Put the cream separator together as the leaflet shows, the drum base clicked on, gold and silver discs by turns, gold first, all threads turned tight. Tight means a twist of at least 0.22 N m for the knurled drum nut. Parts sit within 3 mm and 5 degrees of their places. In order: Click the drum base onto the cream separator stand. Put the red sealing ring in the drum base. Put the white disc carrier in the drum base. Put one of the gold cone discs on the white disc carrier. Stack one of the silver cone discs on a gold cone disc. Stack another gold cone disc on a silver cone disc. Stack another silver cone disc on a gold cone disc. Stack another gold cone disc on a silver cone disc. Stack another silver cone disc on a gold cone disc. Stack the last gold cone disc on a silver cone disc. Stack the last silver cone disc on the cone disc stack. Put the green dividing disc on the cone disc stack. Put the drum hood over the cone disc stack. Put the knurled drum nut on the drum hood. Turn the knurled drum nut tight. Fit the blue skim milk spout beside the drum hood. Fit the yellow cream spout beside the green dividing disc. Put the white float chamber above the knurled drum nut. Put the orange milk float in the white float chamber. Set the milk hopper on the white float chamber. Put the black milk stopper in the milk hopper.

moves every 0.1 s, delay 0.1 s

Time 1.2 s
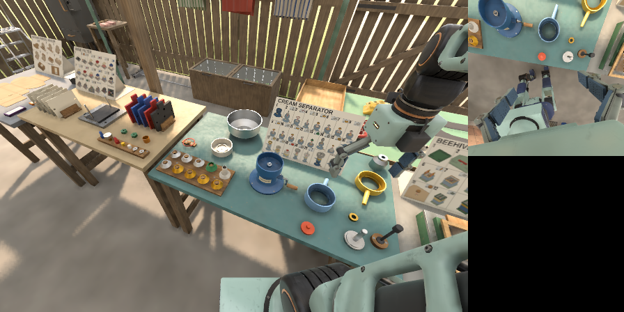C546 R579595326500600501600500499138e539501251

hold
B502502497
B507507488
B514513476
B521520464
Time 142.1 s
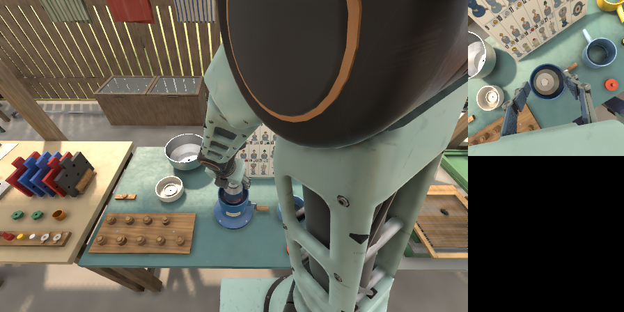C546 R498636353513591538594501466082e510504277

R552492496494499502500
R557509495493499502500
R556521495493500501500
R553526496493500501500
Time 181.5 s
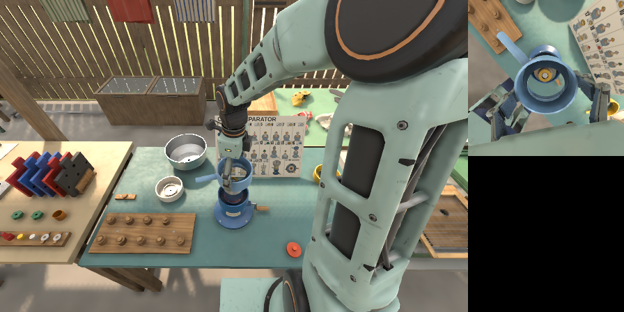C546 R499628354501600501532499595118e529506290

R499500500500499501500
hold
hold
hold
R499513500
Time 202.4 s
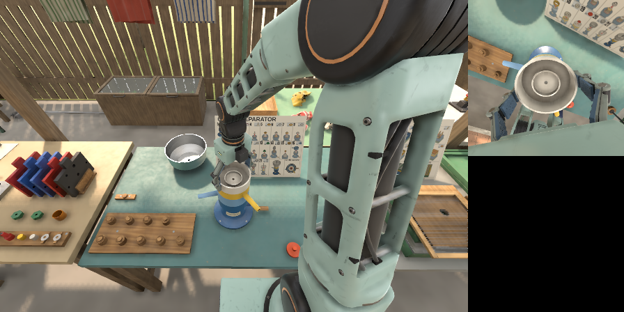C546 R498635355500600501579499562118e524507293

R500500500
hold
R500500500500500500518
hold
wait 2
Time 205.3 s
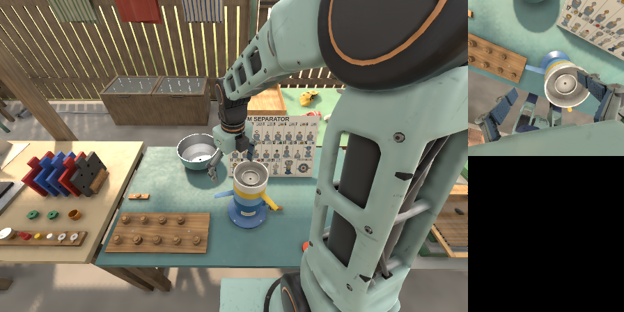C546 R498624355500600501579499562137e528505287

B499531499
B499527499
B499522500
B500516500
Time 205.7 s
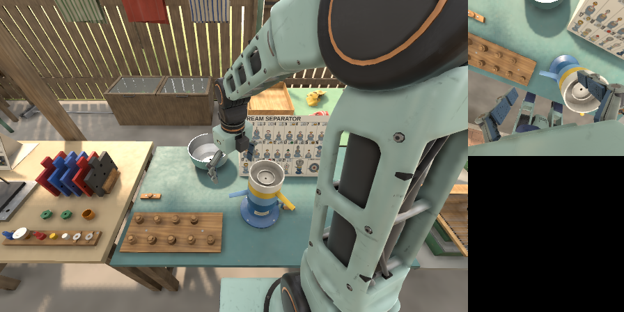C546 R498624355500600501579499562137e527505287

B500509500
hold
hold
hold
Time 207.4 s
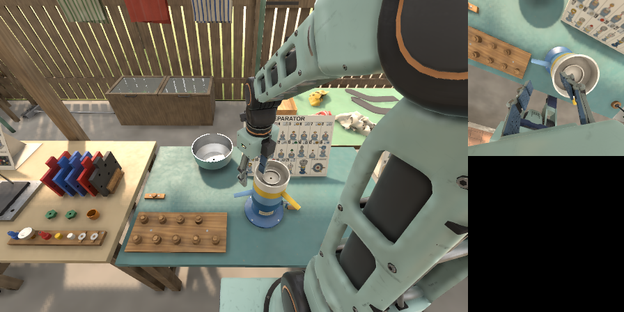C546 R517621346500600502579499562063e529502275

R553501477
R553506477
R553511477
R550518478
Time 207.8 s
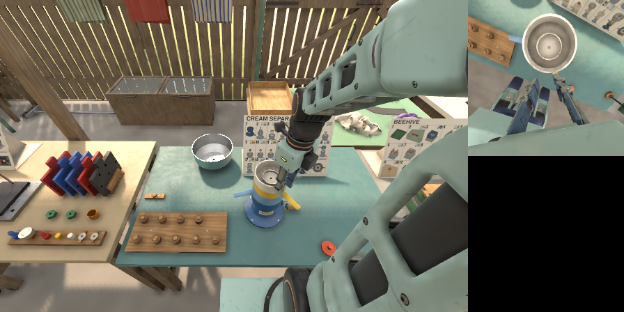C546 R540623336500600501579499562036e532500265

R548525479
R545532480
R542538482
R537543484500501499500e512507542
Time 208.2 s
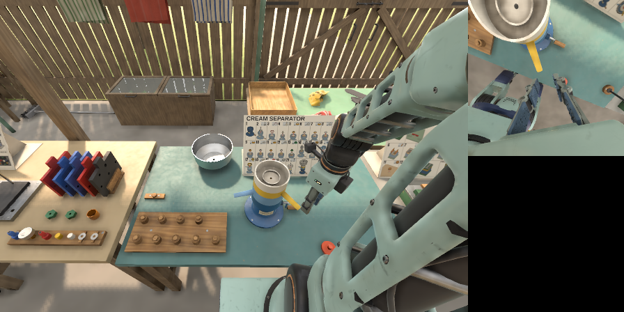C546 R560634326500600501579500562036e535501269

R533547486e517512549
R531548487
R531549487
R531548487
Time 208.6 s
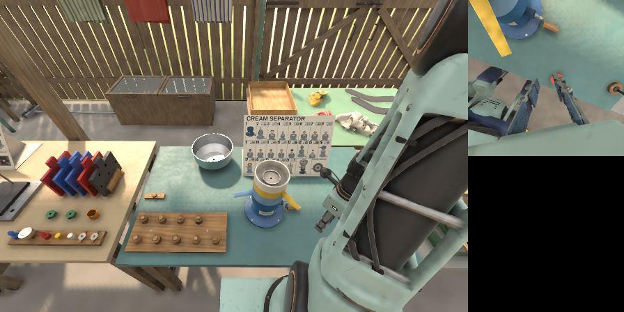C546 R575654320500600501579500561036e543506288

R529545488
R524538489
R518530492
R512519496
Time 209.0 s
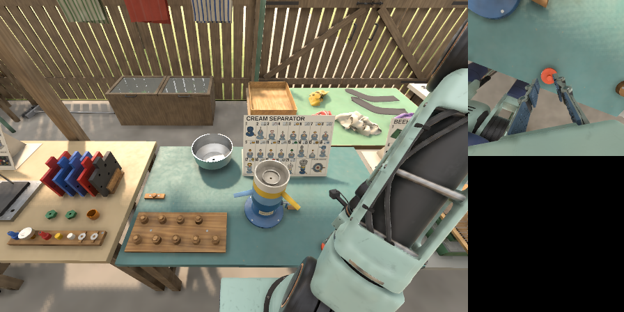C546 R586672314500600500579499561036e563517301

R506510498
R502504499
R501502500
R501501500
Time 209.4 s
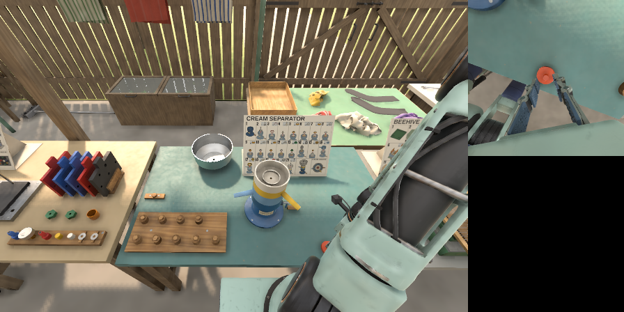C546 R589677314501600501579499561036e571521302

hold
hold
R500509499
R500517499
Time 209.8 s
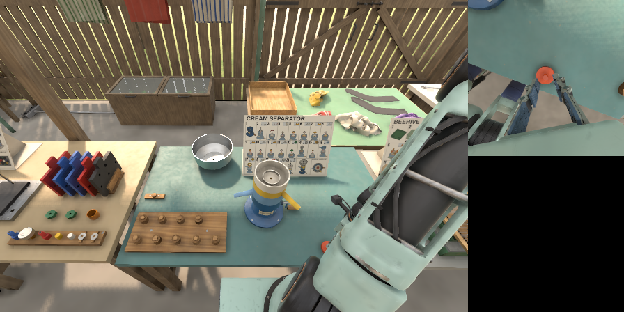C546 R589677314501600501579499561036e571521302

R500518500
R499514500
R500509500
R500506500
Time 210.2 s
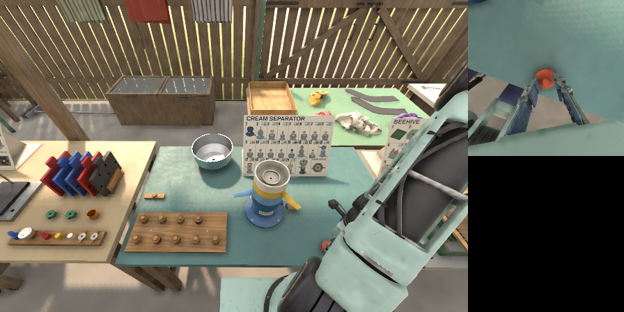C546 R589684313501600500579499561036e577527305

R500503500
hold
hold
R500500500500500500464
hold
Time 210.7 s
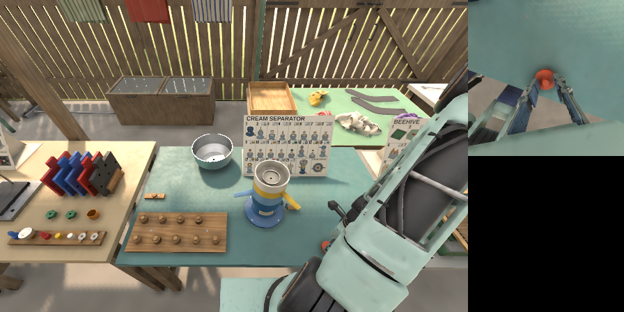C546 R589685313501600501579499561036e578528306

hold
hold
hold
hold
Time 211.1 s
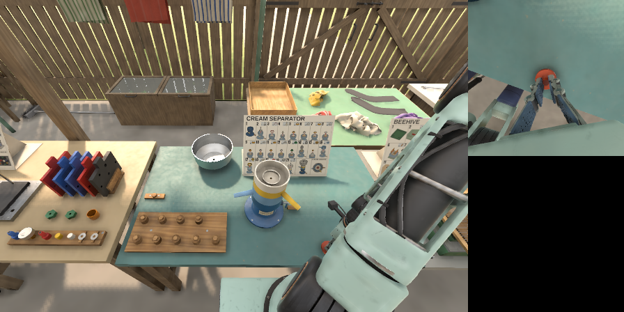C546 R589685313501600501579499561015e578528306

R500498500
R500490500
R499480500
R497468501
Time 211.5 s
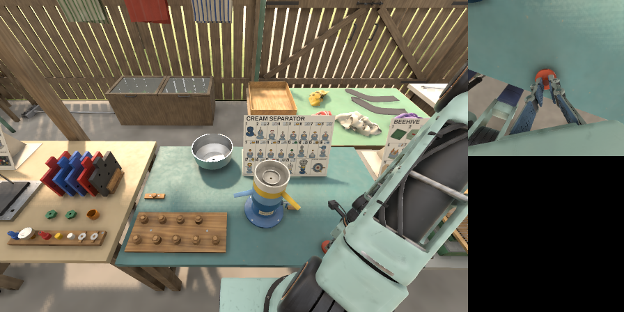C546 R589684313501600501579499561014e577527305

R494459504
R487453509
R481451514
R476452517
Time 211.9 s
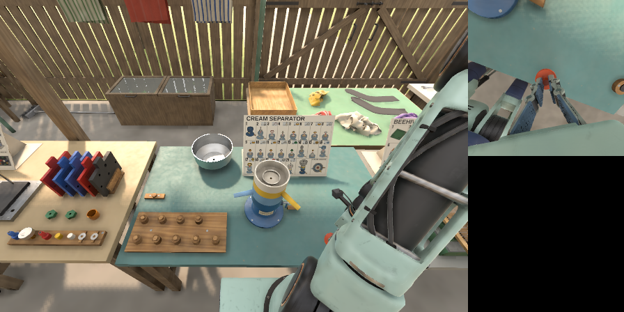C546 R586667315501600501579498561014e561514298

R473453519
R472453520
R472453520
R472455521
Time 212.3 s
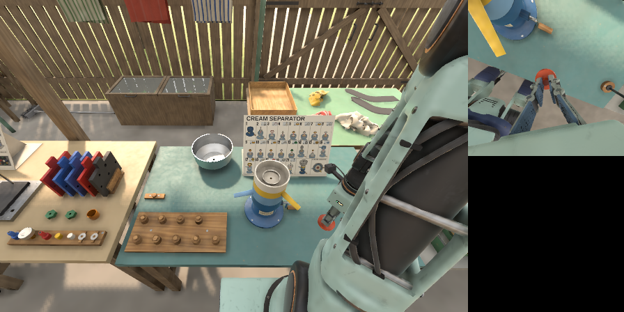C546 R575646324501600501579498561014e541504284

R470455522
R468458524
R465461526
R460468529
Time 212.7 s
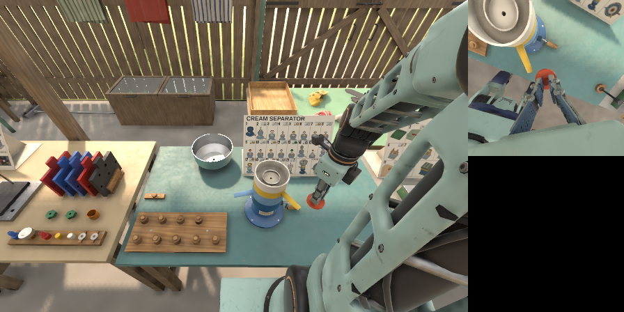C546 R562627333501600501579498561014e535501270

R458477531
R456487533
R458496531
R464501525
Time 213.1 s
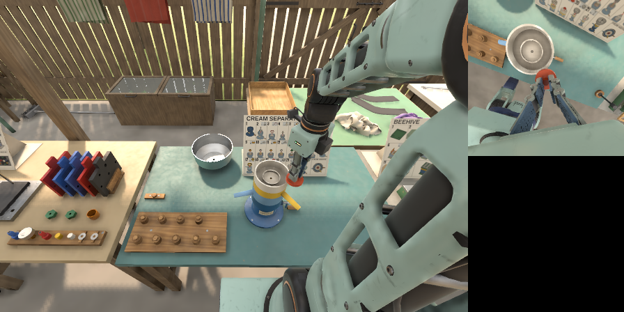C546 R544616346501600501579499561014e533501271

R473502519
R484501511
R492501506
R496501503
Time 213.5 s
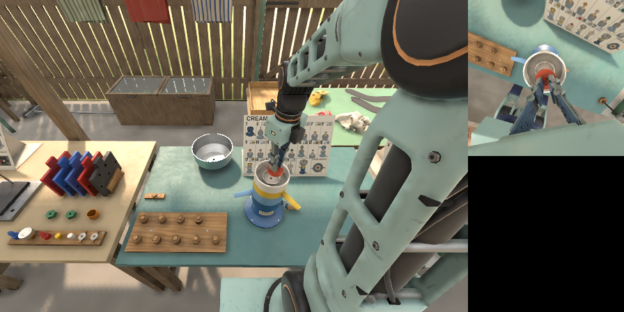C546 R533616354501600501579499561014e531502278

R498500501
hold
hold
R500500500
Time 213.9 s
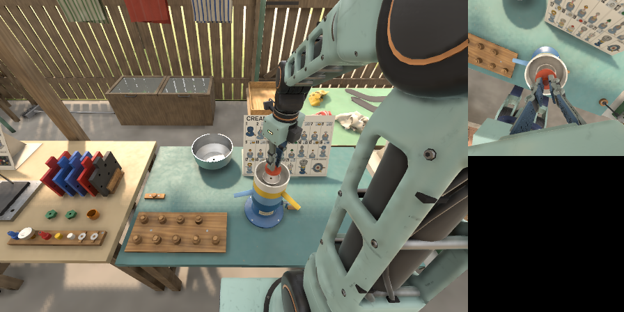C546 R531616355500600501579499561014e531502279

hold
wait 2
R500511500
R500521501
R500522501
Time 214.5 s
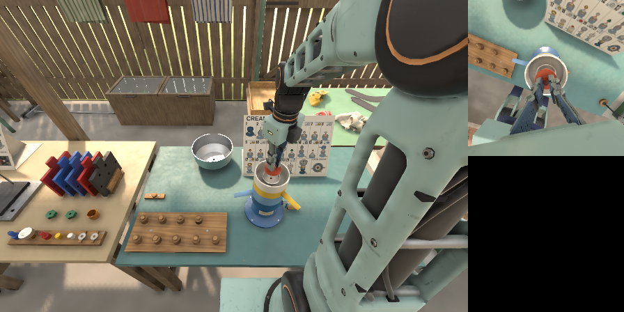C546 R531618355500600501579499561014e530502280

R500518500
R500513499
R500510500
R500506501
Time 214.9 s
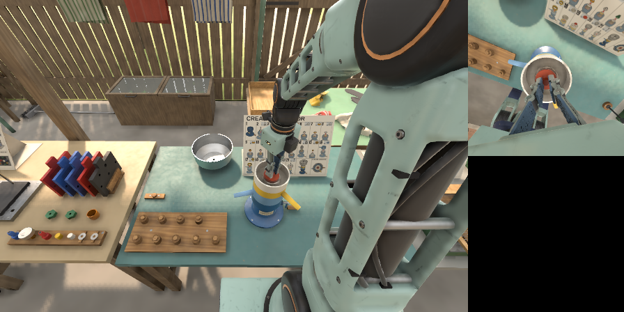C546 R531626355500600501579499561014e530504285

R500504500
hold
hold
R500500500500500500515
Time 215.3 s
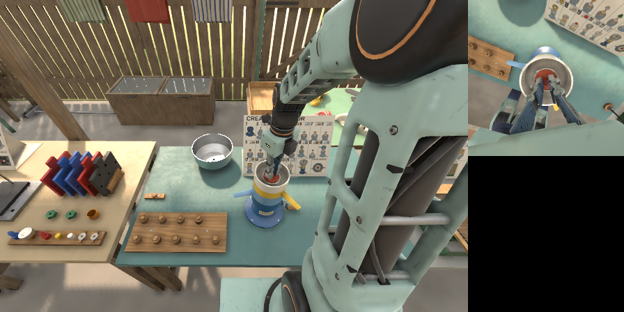C546 R531628356500600501579499561014e530504286

hold
hold
hold
hold
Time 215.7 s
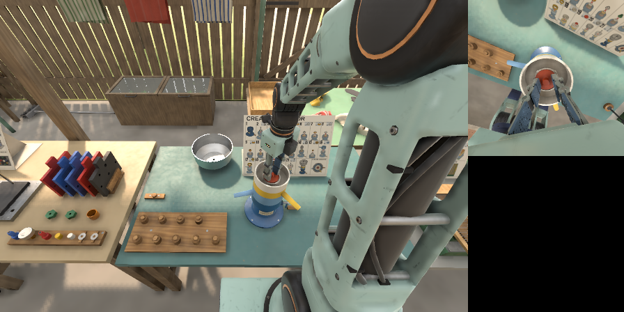C546 R531628355500600501579499561030e530504286

R500499500
R500497500
R500490500
R499480501
R494469504
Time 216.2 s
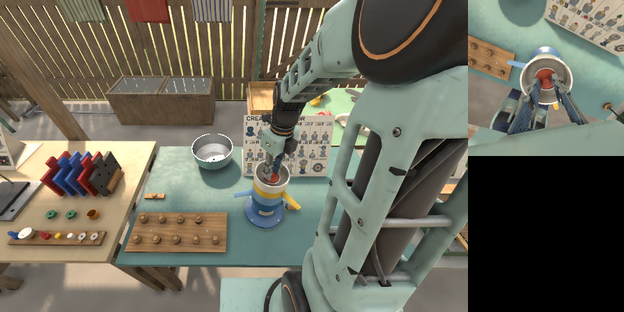C546 R531626355500600501579499561030e530504284

R487466509500499500500
R472484520500498500500
R460508528499497500500
R453524533499497500500e481514541
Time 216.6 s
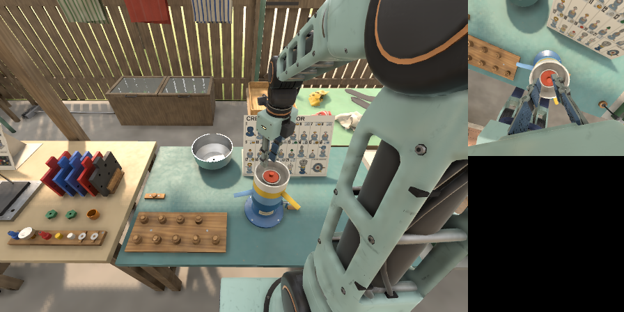C546 R525615360500600502578499562030e529503283

R454527532500497500500
R454528531501497500500
R456528531501497501500
R455529531501497501500
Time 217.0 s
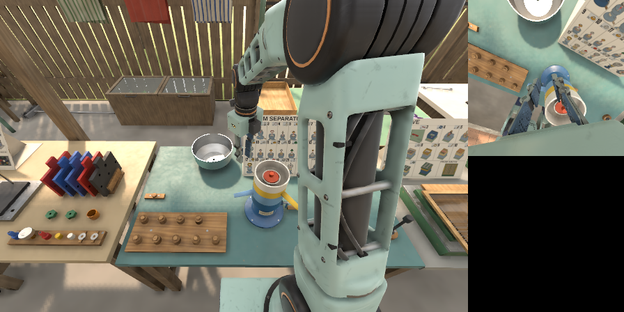C546 R505626374501600500575499566030e521510300

R455528531501497501500
R454528531501497501500
R455529531501497500500
R454529532501497500500
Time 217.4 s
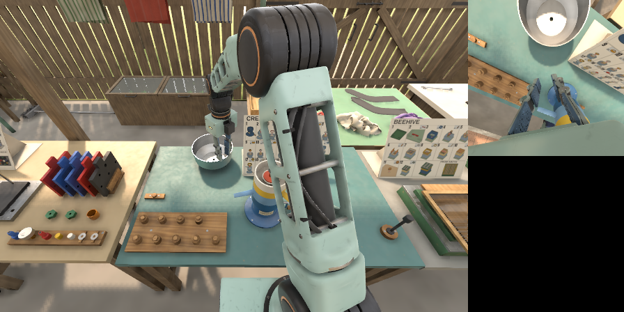C546 R486637387500600500572500569030e511523316

R455529531501497501500
R457528530501497501500
R460525528
R467521523502498501500
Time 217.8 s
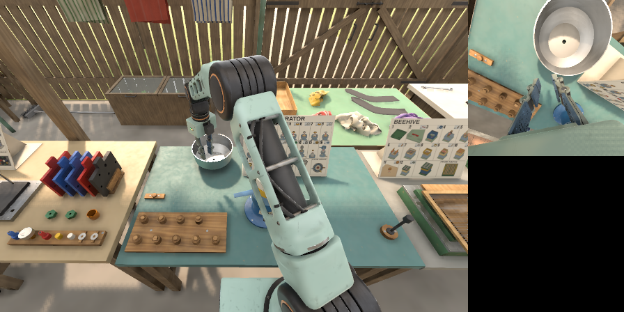C546 R467649401501600499569500572030e500542329

R476516518502498501500
R485510511
R492506506
R497502503
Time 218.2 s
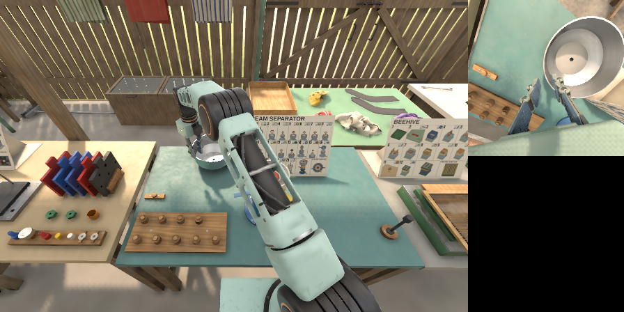C546 R456656408500600500568499574030e494557334

R499500502
hold
hold
hold
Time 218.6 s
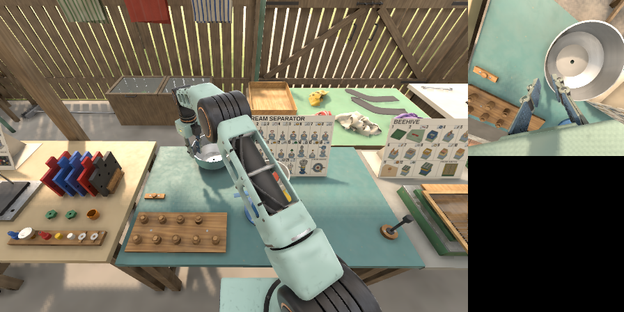C546 R455657409500600501568499574030e493558335

hold
R500515500
R500528500
R500531500
R499523500
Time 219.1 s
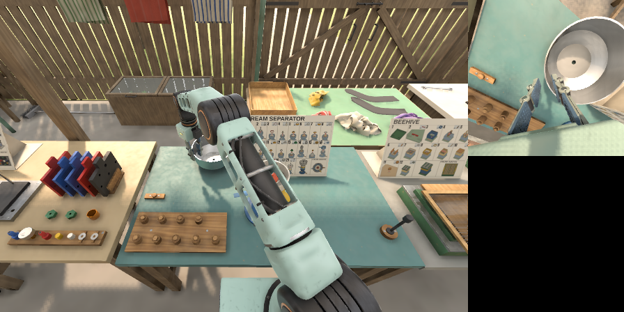C546 R455663409500600501568499574030e493561336

R500515500
R500510500
R500505500
hold
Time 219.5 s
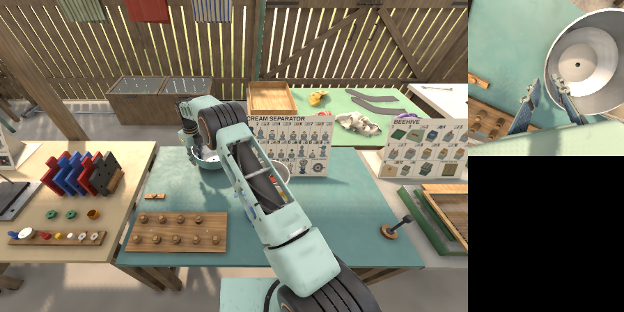C546 R455670409500600501568499574030e492566337

hold
R500500500500500500471
hold
hold
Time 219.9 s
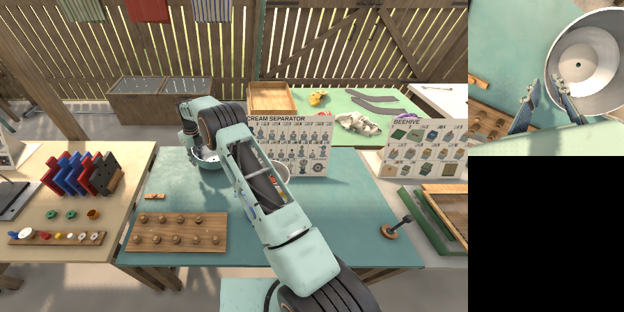C546 R455671409500600501568499574027e492566337

hold
hold
hold
hold
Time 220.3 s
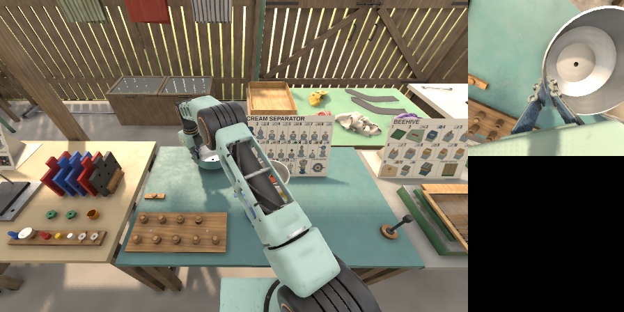C546 R455670410501600502568498573004e492565337

Re507503505
Re515504509
Re521505511
Re522508513
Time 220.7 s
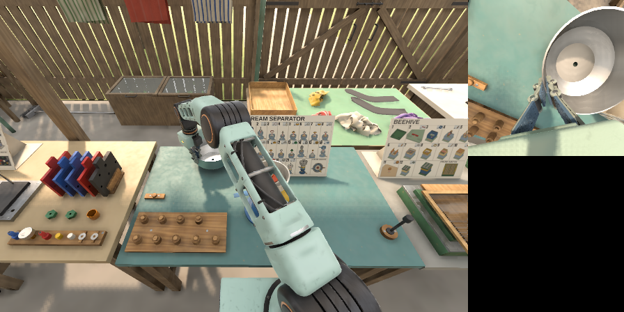C546 R455670410502600503568496573003e493565338

Re521509512
Re520510511
Re520512511
R499501499e521514511
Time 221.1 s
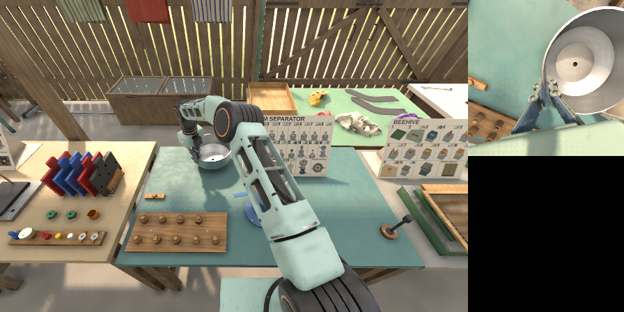C546 R455671410502600503568496573003e501567341

R499501499e520515510
Re518517510
Re518517509
Re517518508
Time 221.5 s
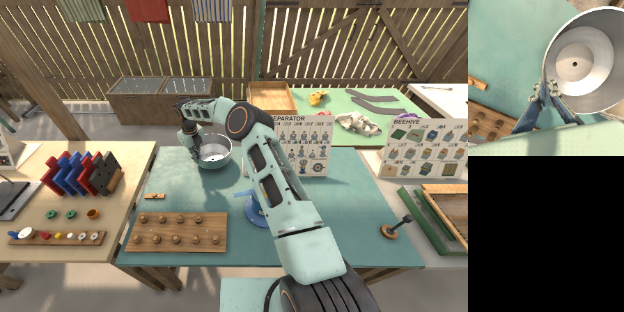C546 R455670409502600503568496573003e508572345

R499496499e514513506
R499488499
R500477499498499502500
R501464500
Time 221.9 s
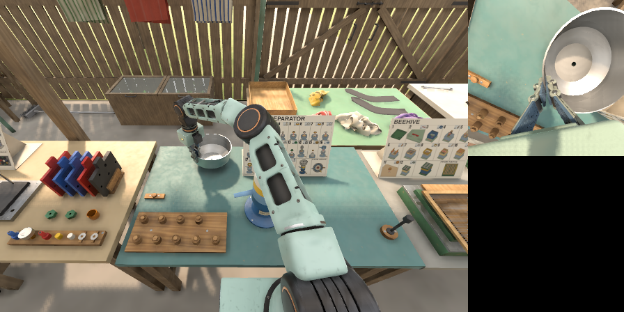C546 R455667409500600501567499574003e513575347

R502453499
R503447497
R505447495
R506447493501500499500e509472492
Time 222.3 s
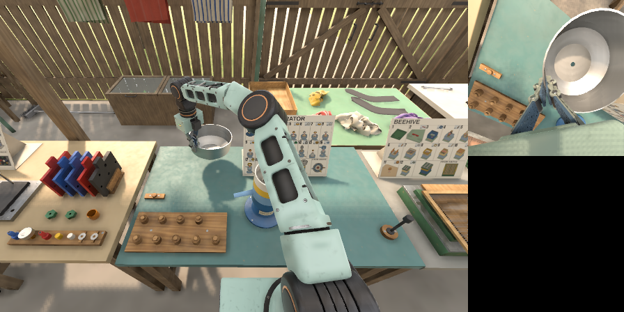C546 R456647408499600500567500574002e515565345

R507447492
R507447492
R509448490501500499500
R511450487
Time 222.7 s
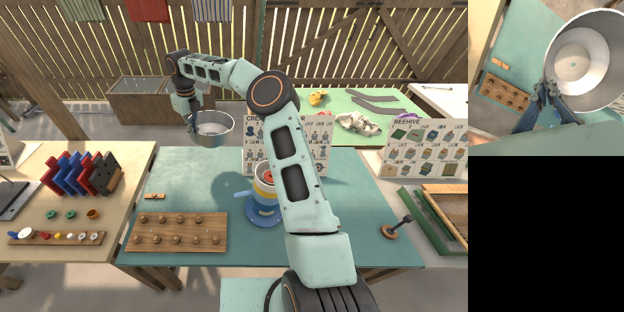C546 R459625404500600501567500574002e519553341

R517457480501500498500
R523464473e529467482
R529472467501500498500
R532481463501500498500
